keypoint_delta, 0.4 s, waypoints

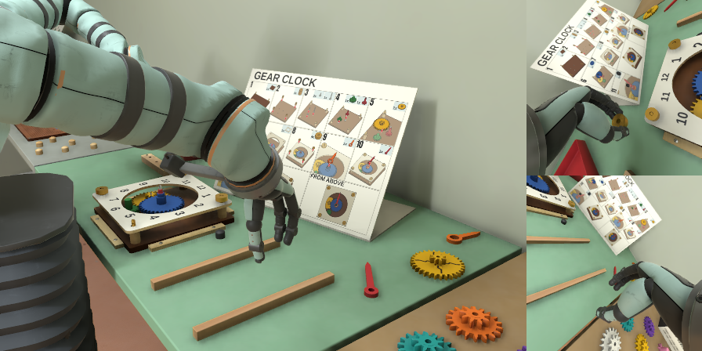R 5 309 569, 1 100 0, 55 0 83, 42, tips 13 12 105, 20 66 105, 6 66 106. L -203 341 1147, 0 100 1, -100 0 -8, 20, tips 12 -21 105, 20 -52 105, 6 -54 105. Base. Camera 461, -1 36 93, 100 2 0

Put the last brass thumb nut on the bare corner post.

R500500500498501496503501503t500500500i500500500m500500500 L496495354514500509484500488t501491498i499505499m500503499 B500500500
